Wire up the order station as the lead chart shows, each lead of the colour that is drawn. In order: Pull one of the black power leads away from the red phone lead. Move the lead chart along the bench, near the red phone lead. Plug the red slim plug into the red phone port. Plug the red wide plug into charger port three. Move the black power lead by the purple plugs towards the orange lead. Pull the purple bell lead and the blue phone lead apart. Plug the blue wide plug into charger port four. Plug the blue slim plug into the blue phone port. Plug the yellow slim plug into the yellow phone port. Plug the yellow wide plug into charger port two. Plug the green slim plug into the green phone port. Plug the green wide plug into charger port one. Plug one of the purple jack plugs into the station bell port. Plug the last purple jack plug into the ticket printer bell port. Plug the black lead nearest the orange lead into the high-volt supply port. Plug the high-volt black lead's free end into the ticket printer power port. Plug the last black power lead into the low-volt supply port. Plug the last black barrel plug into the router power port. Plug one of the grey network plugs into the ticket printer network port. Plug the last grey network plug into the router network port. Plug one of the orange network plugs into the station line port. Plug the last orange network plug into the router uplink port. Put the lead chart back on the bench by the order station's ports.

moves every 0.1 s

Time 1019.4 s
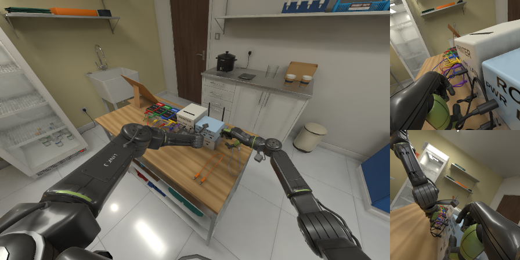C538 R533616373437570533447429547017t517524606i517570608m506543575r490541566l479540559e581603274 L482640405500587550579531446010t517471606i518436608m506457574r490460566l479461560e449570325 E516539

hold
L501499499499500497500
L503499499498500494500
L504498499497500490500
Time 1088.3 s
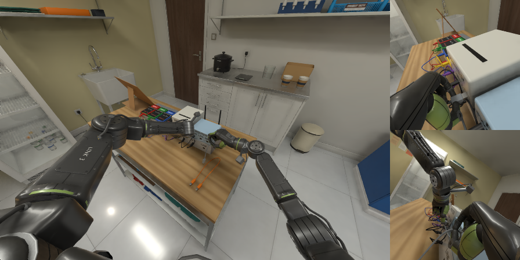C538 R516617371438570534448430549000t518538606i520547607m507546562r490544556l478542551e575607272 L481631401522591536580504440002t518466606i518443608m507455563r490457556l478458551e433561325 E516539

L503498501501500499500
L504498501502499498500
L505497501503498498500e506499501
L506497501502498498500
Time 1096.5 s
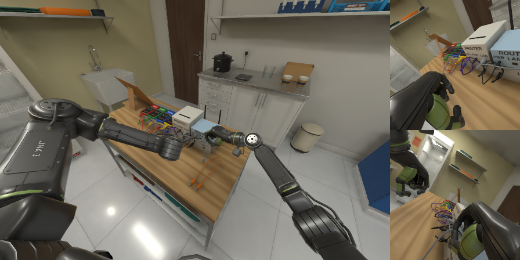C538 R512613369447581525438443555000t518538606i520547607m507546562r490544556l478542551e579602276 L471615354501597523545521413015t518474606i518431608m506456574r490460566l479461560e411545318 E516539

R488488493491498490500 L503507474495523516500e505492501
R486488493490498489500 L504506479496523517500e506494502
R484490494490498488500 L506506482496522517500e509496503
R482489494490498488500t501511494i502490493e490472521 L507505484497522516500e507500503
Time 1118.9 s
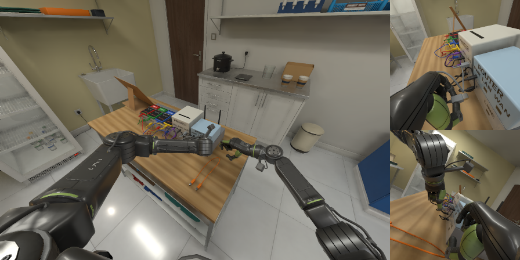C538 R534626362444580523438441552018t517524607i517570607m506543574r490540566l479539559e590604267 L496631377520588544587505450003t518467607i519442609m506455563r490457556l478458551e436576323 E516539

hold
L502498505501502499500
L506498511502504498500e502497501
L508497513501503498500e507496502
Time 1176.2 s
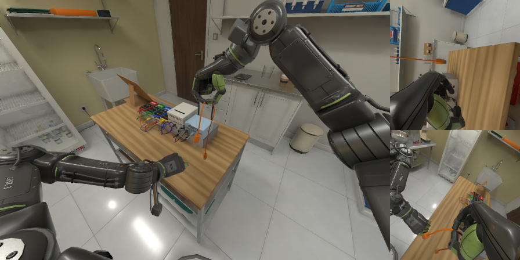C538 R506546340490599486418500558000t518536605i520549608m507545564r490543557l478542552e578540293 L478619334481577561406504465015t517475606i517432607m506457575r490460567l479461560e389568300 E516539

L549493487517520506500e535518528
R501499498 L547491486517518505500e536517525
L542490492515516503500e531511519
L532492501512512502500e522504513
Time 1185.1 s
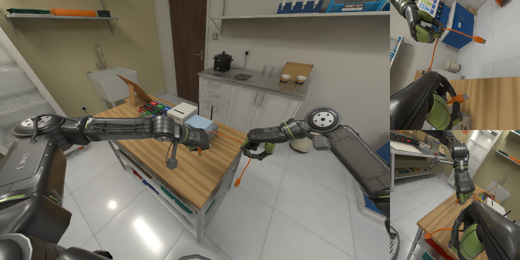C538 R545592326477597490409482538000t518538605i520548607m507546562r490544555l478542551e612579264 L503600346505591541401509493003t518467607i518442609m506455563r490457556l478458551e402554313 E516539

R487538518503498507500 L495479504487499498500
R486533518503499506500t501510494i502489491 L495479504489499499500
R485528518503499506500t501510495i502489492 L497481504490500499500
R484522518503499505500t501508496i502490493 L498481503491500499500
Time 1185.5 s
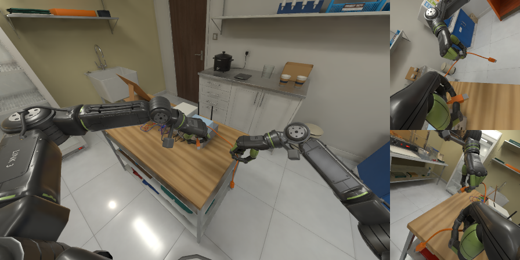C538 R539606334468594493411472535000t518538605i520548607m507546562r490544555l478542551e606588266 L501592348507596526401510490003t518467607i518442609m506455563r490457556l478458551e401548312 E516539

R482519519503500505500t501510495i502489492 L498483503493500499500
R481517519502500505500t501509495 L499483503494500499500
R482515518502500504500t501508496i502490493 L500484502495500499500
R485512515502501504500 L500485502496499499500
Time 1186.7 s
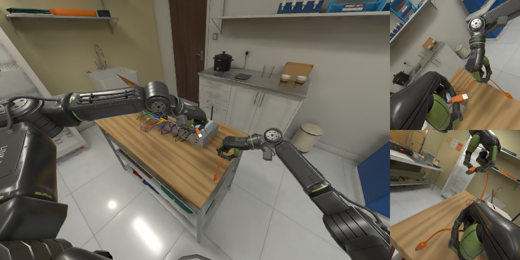C538 R528616346460591497413463534000t518538605i520548607m507546562r490544555l478542551e594594273 L500580351508599514419515443003t518467607i518442609m506455563r490457556l478458551e402541311 E516539

L498496502497472496500
L498497501498472496500
R500499499501501501500 L498498501498473496500
R500500501501502502500 L498499502497473497500
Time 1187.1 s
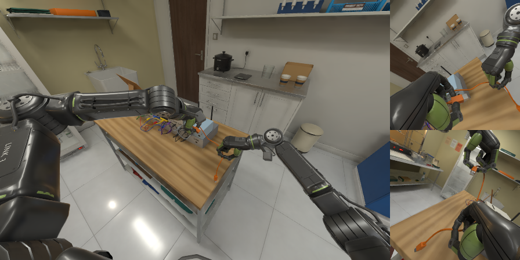C538 R528616346459591498414462534000t518538605i520548607m507546562r490544555l478542551e594594272 L499580352509599513450516415003t518467607i518442609m506455563r490457556l478458551e404540313 E516539

R500500502501502503500 L498500502497473497500e516492508
R500499502501502503500 L497501502498473497500
R501500503502503503500 L496503502499473496500
R500501504502504503500 L496505503499473495500
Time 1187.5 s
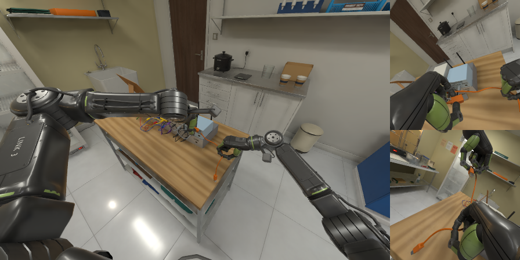C538 R528616348455589502417457537000t518538605i520548608m507546562r490544555l478542551e594596271 L497581354510599514489515402003t518467607i518442609m506455563r490457556l478458551e411538316 E516539

R500501505502505504500 L495506505499473494500
R500501506503505505500 L494508507500474493500
R500501505503505505500 L494509506501476492500
L496505504501485495500e506501503
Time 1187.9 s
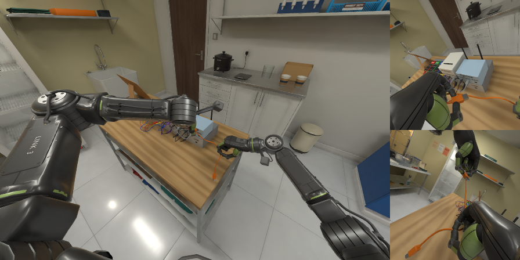C538 R527617350449586508423451541000t518538605i520548608m507546562r490544555l478542551e593599269 L495585357515597518526513404003t518467607i518442609m506455563r490457556l478458551e416540319 E516539

R499499500501501501500 L499501501501495498500e503498501
hold
L500499498
hold
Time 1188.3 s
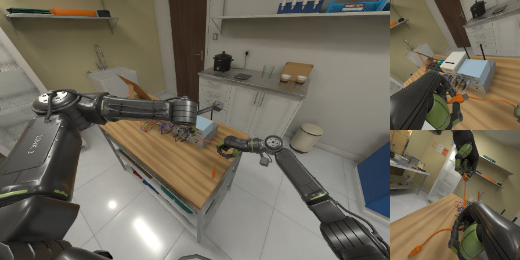C538 R527617351449586508423450541000t518538605i520548608m507546562r490544555l478542551e593600269 L495585357516597519528514405003t518467607i518442609m506455563r490457556l478458551e417540320 E516539

hold
hold
L499498499
hold
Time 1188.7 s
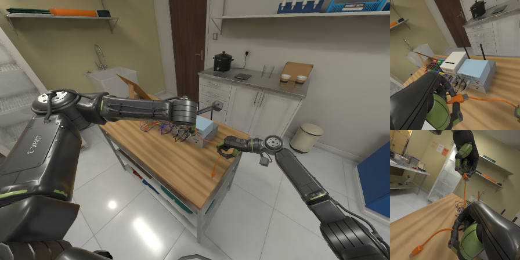C538 R527617351449586508423450541000t518538605i520548608m507546562r490544555l478542551e592600269 L494585357515597519528514405003t518467607i518442609m506455563r490457556l478458551e417540320 E516539

hold
hold
hold
R501500502501503502500 L497506504502489495500
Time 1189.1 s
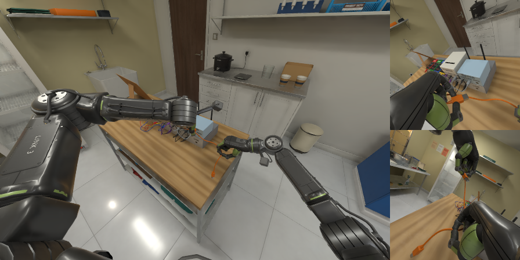C538 R527617351449585509424450541000t518538605i520548608m507546562r490544555l478542551e593600269 L494585358516597519530514406003t518467607i518442609m506455563r490457556l478458551e417540320 E516539

R501502506502505504500 L493513509504479490500
R501504509503506504500 L491519512505477487500
R501504509503507504500 L491523514506477487500
R501504509502507504500 L490530516506478487500
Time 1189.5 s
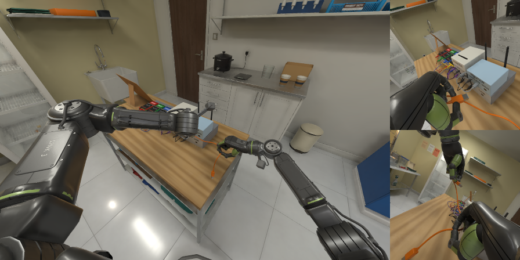C538 R527619355445582517431444546000t518538605i520548608m507546562r490544555l478542551e591603267 L491595365525591534563511423003t518467607i518442609m506455563r490457556l478458551e418547321 E516539

R502503508502506504500 L490536518506480488500e504524503
R502504508502506503500e496504499 L489541518505484491500e504524501
R503505508502506502500e497502500 L491542516503488493500e505525501
R503504508502505502500 L493540515502491495500e505524500
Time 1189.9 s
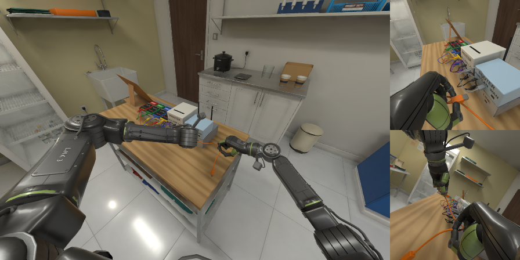C538 R528621360443579524438440550000t518538605i520548608m507546562r490544555l478542551e590605266 L487613373528585544579506440003t518467607i518442609m506455563r490457556l478458551e420558322 E516539

R502504507502505502500 L496537514502494496500e507522500
R502503506501504501500 L500531513502496498500e509516501
R502502504501503501500 L501526511501497499500
R502501504501503501500 L503524510
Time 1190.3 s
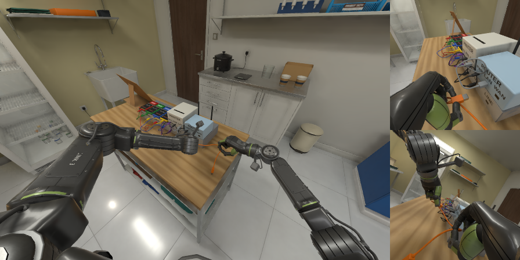C538 R529623363443577528442437552000t518538605i520548608m507546562r490544555l478542551e588606266 L487626379528583548583504444003t518467607i518442609m506455563r490457556l478458551e424566322 E516539

R501502503501503501500 L504523510
R501501502 L506523511
L506523511
L506523511501500499500e516511501
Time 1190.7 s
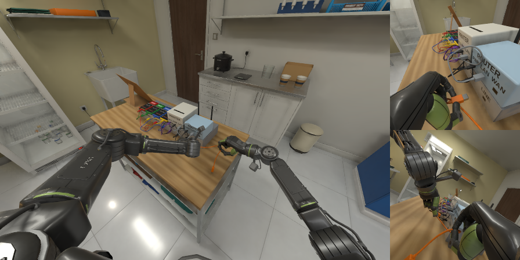C538 R529623364443576530443437553000t518538605i520548608m507546562r490544555l478542551e587607266 L489637385528583548583504445003t518467607i518442609m506455563r490457556l478458551e429572322 E516539

L506522511
L505518509
L504515506
L502507503
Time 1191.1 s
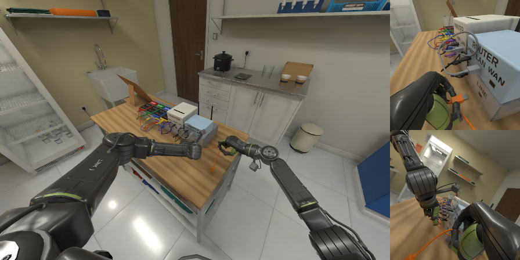C538 R529623364443576530443437553000t518538605i520548608m507546562r490544555l478542551e587607266 L491645389528583548583504445003t518467607i518442609m506455563r490457556l478458551e435576322 E516539

L501502500
hold
hold
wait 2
R499498499
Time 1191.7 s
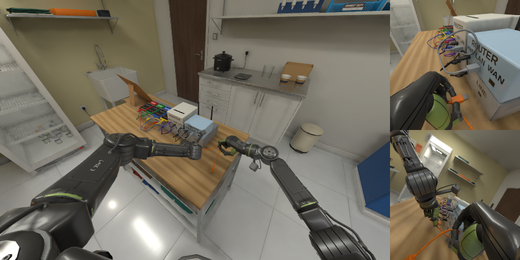C538 R529623364443576530443437553000t518538605i520548608m507546562r490544555l478542551e587607266 L491646389528583548583504445003t518467607i518442609m506455563r490457556l478458551e435577322 E516539

hold
hold
hold
R501498500498501498500
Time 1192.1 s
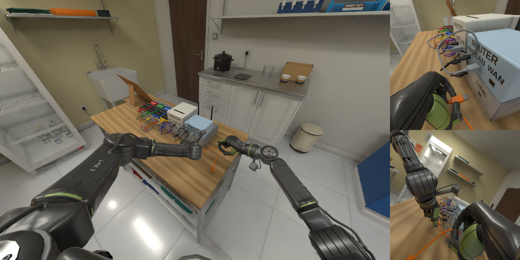C538 R529623364443576530443437553000t518538605i520548608m507546562r490544555l478542551e587607266 L491646389528583548583504445003t518467607i518442609m506455563r490457556l478458551e435577322 E516539

R502497502496501496500
R503496503496501496500
R503497502497501496500
hold
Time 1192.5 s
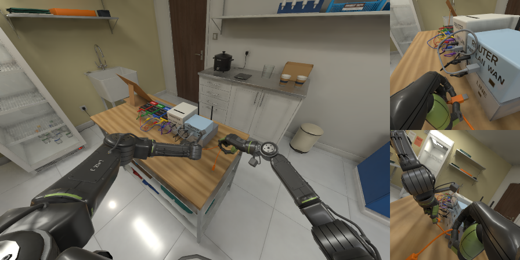C538 R530623365448581527441443557000t518538605i520548608m507546562r490544555l478542551e589603268 L491646389528583548583504445003t518467607i518442609m506455563r490457556l478458551e435577322 E516539

hold
hold
hold
hold
L502499503
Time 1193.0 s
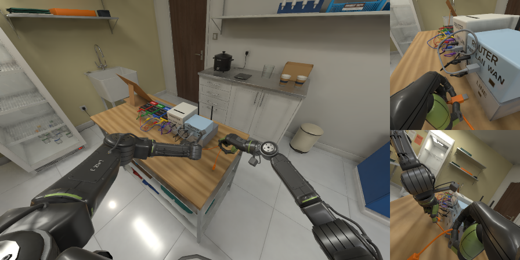C538 R530623365448581526441444557000t518538605i520548608m507546562r490544555l478542551e589603268 L491646389528583548583504445003t518467607i518442609m506455563r490457556l478458551e435577322 E516539

L504500506500501500500
R500498499499500500500 L506501507500502500500
L506500507501503500500
L505500507
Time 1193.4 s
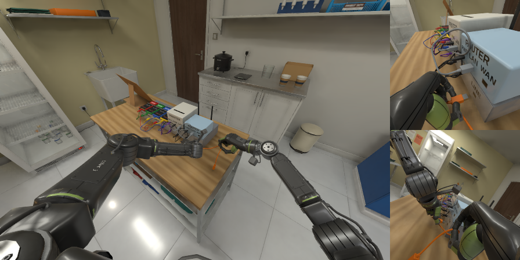C538 R530622366448582526441444558000t518538605i520548608m507546562r490544555l478542551e589603269 L493646392530583548582504442003t518467607i518442609m506455563r490457556l478458551e438578322 E516539

L505500506500502499500
L504499503
hold
hold
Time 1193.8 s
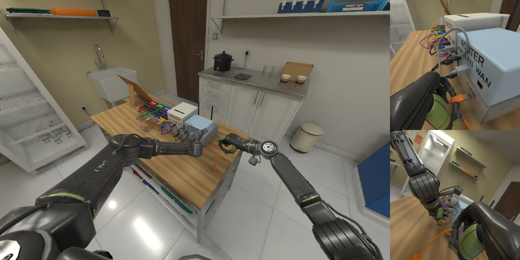C538 R530622365448582526440444558000t518538605i520548608m507546562r490544555l478542551e589603269 L495647394531582547581503441003t518467607i518442609m506455563r490457556l478458551e439578322 E516539

L502499500
L504499501
L504499501
L503498501
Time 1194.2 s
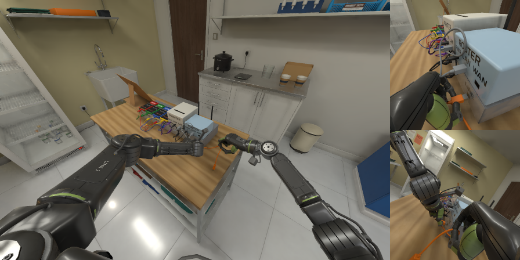C538 R530622365448582526440444558000t518538605i520548608m507546562r490544555l478542551e589603269 L496647395532582547581503441003t518467607i518442609m506455563r490457556l478458551e440578322 E516539

L502498501
L502498501
hold
L502498500
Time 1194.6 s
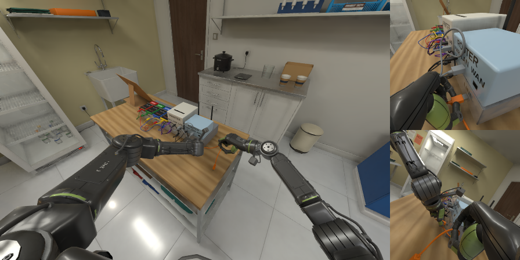C538 R530622365448582526440444558000t518538605i520548608m507546562r490544555l478542551e589603269 L496647395531582547581503441003t518467607i518442609m506455563r490457556l478458551e441579322 E516539

L501498501500500501500
hold
L502498500
L503499499
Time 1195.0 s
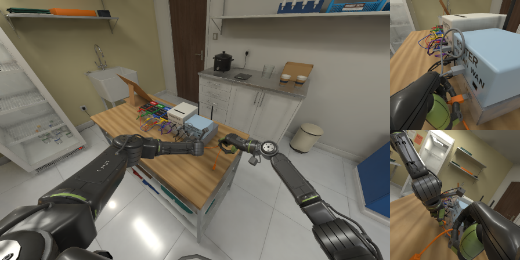C538 R530622366448582526440444558000t518538605i520548608m507546562r490544555l478542551e589603269 L496647396531582548581503441003t518467607i518442609m506455563r490457556l478458551e441579322 E516539

L503498499
L503496500
hold
L502497501
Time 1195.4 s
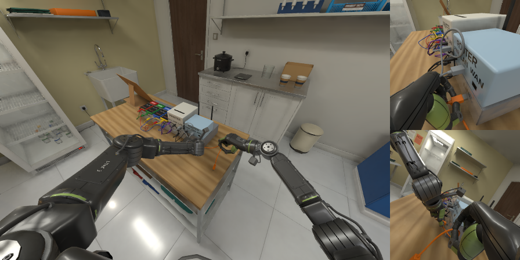C538 R530622366448582526440444558000t518538605i520548608m507546562r490544555l478542551e589603269 L496647396531582548581503442003t518467607i518442609m506455563r490457556l478458551e442579322 E516539

L503497501
L504497501
hold
hold
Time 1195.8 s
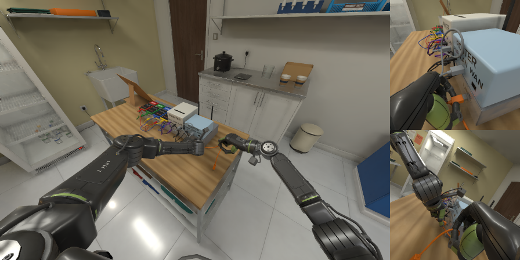C538 R531622366448582526440444558000t518538605i520548608m507546562r490544555l478542551e589603269 L497647396531582548581503442003t518467607i518441609m506455563r490457556l478458551e442579322 E516539

L504497502500500500500e507498501
L505497502500499500500e509497501
L506496502500498500500
L506496502500498500500
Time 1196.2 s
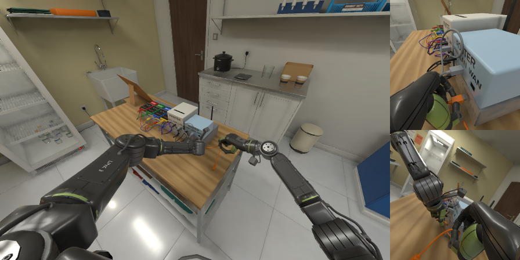C538 R531623366448582526440444558000t518538605i520548608m507546562r490544555l478542551e589603269 L497647397531582549583503444003t518467607i518441609m506455563r490457556l478458551e444579323 E516539

L506496502500499500500
L507497502499499500500
L506497503
L506497504499500500500
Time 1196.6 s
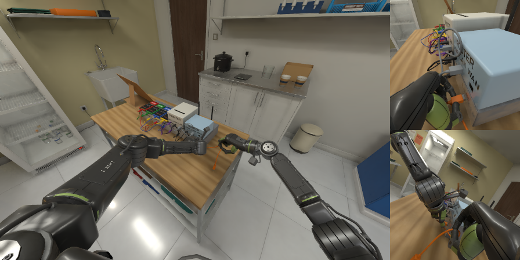C538 R531623366449582526440444558000t518538605i520548608m507546562r490544555l478542551e589603269 L498647397530582549584502446003t517467607i518441609m506455563r490457556l478458551e446579323 E516539

L506496505500500499500
L506495505
L506495504499500500500
L507495503
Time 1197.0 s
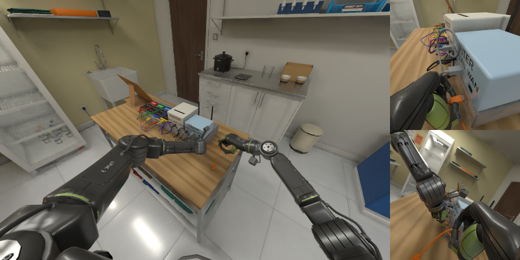C538 R531623366449582526440444558000t518538605i520548608m507546562r490544555l478542551e589603270 L498647398530581549585500447003t516466606i518441609m506455563r490457556l478458551e446579323 E516539

L507496503
hold
hold
hold
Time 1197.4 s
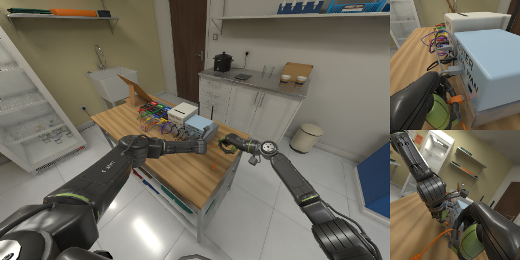C538 R531622366449582526440444558000t518538605i520548608m507546562r490544555l478542551e589603270 L498647398530582549585500447003t516466606i518441609m506455563r490457556l478458551e446579323 E516539

L506496504499502501500
L506495505498503502500
L507494505497503502500
L507494505498502502500
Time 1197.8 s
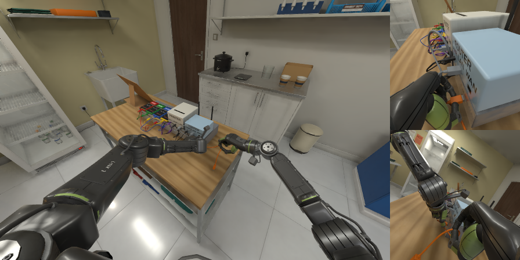C538 R531622366449582526440444558000t518538605i520548608m507546562r490544555l478542551e589603270 L498647398530583547584501446003t515466606i518441609m506455563r490457556l478458551e447579323 E516539

L508495505
L508495505499502501500
L507496504
L505496503
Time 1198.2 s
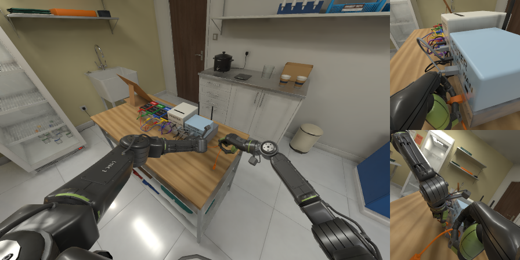C538 R531623366448582526440444558000t518538605i520548608m507546562r490544555l478542551e589603270 L498647399529583547584501446003t516466606i518441609m506455563r490457556l478458551e447579323 E516539

L505495503
hold
hold
L506495503
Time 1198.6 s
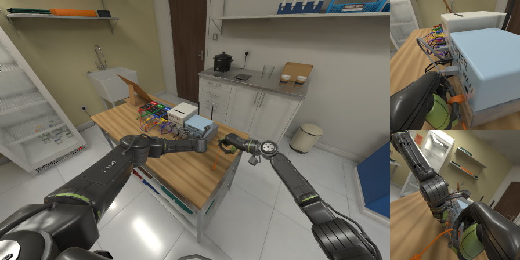C538 R531622366448582526440444558000t518538605i520548608m507546562r490544555l478542551e589603270 L499647399529583547584501445003t516466606i518441609m506455563r490457556l478458551e447579323 E516539

L506495504
hold
hold
L504496502
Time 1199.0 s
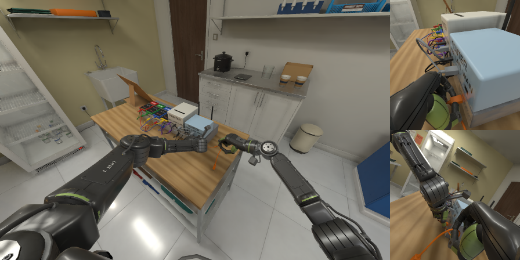C538 R531623366449582526440444558000t518538605i520548608m507546562r490544555l478542551e589603270 L499647399529583547584501445003t516466606i518441609m506455563r490457556l478458551e448579323 E516539

L502497500
L501497499
L501498499
L500498498
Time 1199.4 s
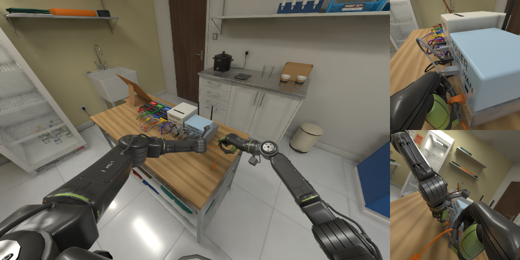C538 R530623366448582526441444558000t518538605i520548608m507546562r490544555l478542551e589603269 L498647398530583547584501445003t516466607i518441609m506455563r490457556l478458551e446579322 E516539

hold
L500498499
L500498500
R500499499 Lt503484491i504516489m500501502r500501502l501501501
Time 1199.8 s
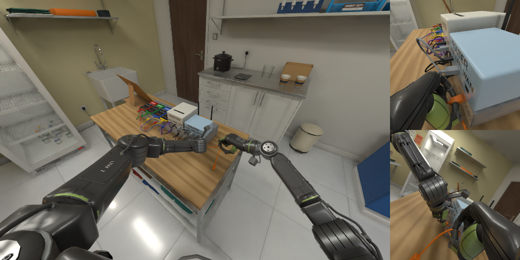C538 R530623366448582526441444558000t518538605i520548608m507546562r490544555l478542551e589603269 L498647398530583547583501445003t517467607i518441609m506455563r490457556l478458551e445579322 E516539

Lt502495497i501504496m500502507r500501504l501503503
Lt501504501i500495499m500500508r500501506l501502507
L500498500t500505502i499493499m500500506r500501504
Lt500506502i499493500m500500502l500500504
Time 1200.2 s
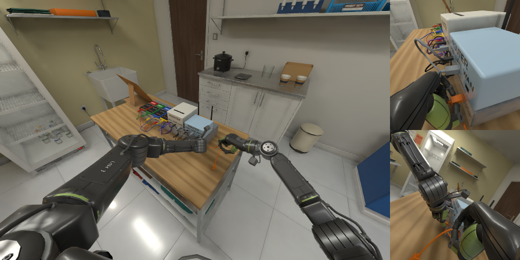C538 R530623366448582526441444558000t518538605i520548608m507546562r490544555l478542551e589603269 L498647398530583546583501445009t517470608i518436608m507456571r490459562l479461558e446579322 E516539

Lt500504499m500500502r500500502
Li500497499m500500503l500500502
L500497500i500499499r500500502
L498495497t500500499r500500502
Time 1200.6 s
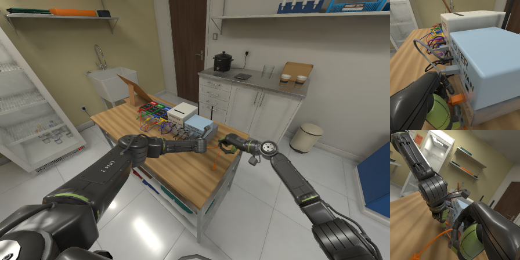C538 R530623366448582526441444558000t518538605i520548608m507546562r490544555l478542551e589603269 L498647398530584546583501445013t517473606i517433607m507456574r490459564l479461560e446579322 E516539

L495492494
L491489490t500499500i500501500r500501501
L489486486e483491502
L488486484t500499501i500502501e483489502
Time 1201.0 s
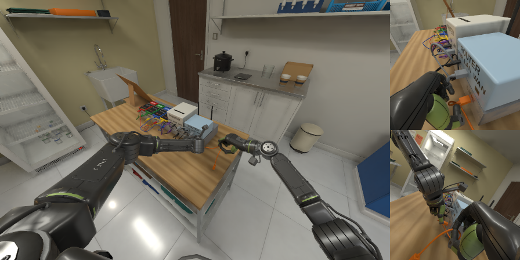C538 R530623366448582526441444558000t518538605i520548608m507546562r490544555l478542551e589603269 L494642393530584546583501444012t517472606i517433607m507456574r490460566l479461560e439576323 E516539

L489486484
L491487487t500499500
L493490490
L496494494
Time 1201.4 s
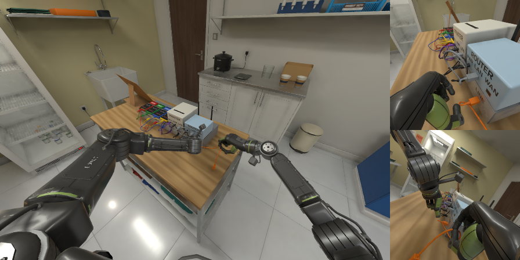C538 R530623366448582526441444558000t518538605i520548608m507546562r490544555l478542551e589603269 L491638388529584546583501444011t518471606i517434608m507456574r490460566l479461560e433573323 E516539

hold
hold
L495489493
L489479487
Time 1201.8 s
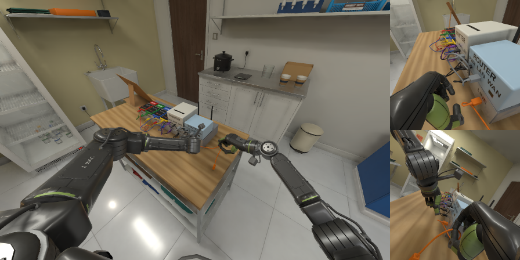C538 R530623366448582526441444558000t518538605i520548608m507546562r490544555l478542551e589603269 L489635386529584546583501444010t518471606i517435608m507456574r490460566l479461560e430572322 E516539

L485473483500501501500
L484473479499503502500t500504500i500497499e477483497
L487478473499508506500e477483496
R500499499500501500500 L491487467498513510500e482486496
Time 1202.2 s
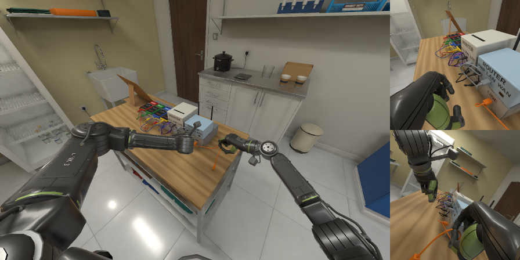C538 R530623366448582526441444558000t518538605i520548608m507546562r490544555l478542551e589603269 L483625376528586542578505437015t517474606i517432607m507456574r490460566l479461560e420565321 E516539

R498497499499502499500 L496495463497518513500i500499500
R495494498497504498500 L500500463497521515500
R492491498495506498500 L502503465498522517500
R490490498494507497500 L502504467498522517500e498493500
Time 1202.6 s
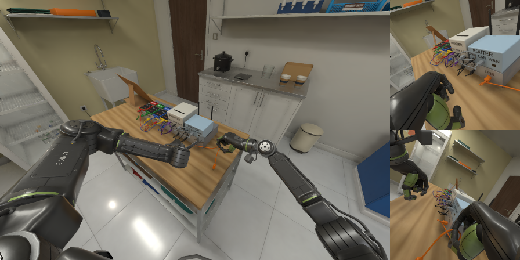C538 R528621365453585525443449565000t518538605i520548608m507546562r490544555l478542551e591601269 L483626360518593532552518416016t518475606i517432607m507456574r490460566l479461560e415562320 E516539

R488489498493509496500 L502504470498522517500e500491501
R486488497492510496500 L502502475499522517500e501492501
R484487497491511495500 L503502480499521517500e502492502
R482487497490512495500 L503502483500521517500e506490503
